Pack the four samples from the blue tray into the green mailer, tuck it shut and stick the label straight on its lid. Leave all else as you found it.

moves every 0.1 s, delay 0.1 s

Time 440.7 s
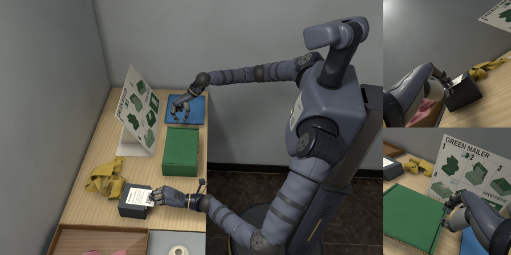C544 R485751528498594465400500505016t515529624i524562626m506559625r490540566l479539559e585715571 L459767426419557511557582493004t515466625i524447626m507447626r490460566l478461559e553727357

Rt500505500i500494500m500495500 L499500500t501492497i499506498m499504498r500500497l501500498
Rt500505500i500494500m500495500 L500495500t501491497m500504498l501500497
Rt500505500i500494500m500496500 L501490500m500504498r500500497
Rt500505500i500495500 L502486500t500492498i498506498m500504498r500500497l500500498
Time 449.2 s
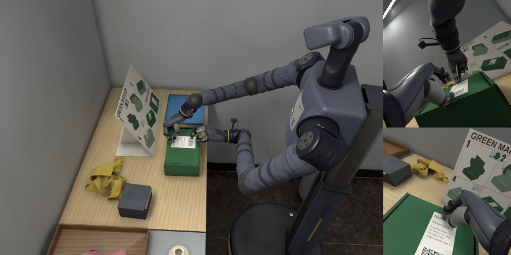C544 R474763504497594466400499506000t516542624i523549625m506545621r490543556l478542551e572722555 L503759503418558504558581508030t515476624i523431625m506431625r490460566l478461560e552739423

hold
L500495491499501499500t500508500i500491500m500491500e493499489
L500489481499502497500t500510500i500490500m500490500e489500476
L500484469498503494500t500508500e487500463
R502507501 L501481461498503493500e488499455
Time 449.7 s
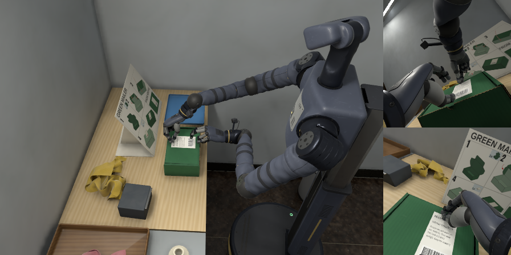C544 R474763504497594466400499506000t516542624i523549625m506545621r490543556l478542551e572722555 L503757499419559505559580506043t515482625i523424625m506424625r490460566l478461560e550739418

R507508502 L501481456498503492500e489497451
R514508502 L501483454497503492500e492494450
R519508501t501511496 L502485453497503493500e494491449
R521508500 L503486453498503493500e496489449
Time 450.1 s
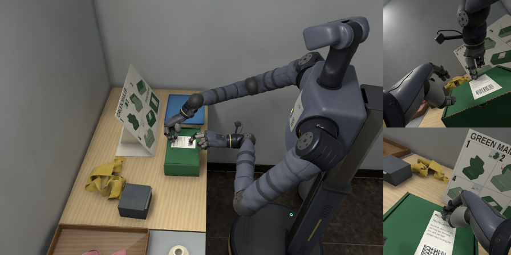C544 R476763504497594466400499506000t516542623i523549625m506546622r490543556l478542551e574722556 L504749481427568506568573500049t515486624i523421625m506421625r490460566l478461560e545737398

R521508500 L503486453498503492500e498486449
R521508500 L502486453497504492500e500482449
R521509500 L502487454497503493500e501478449
R521508500 L502488457498503493500e503475452
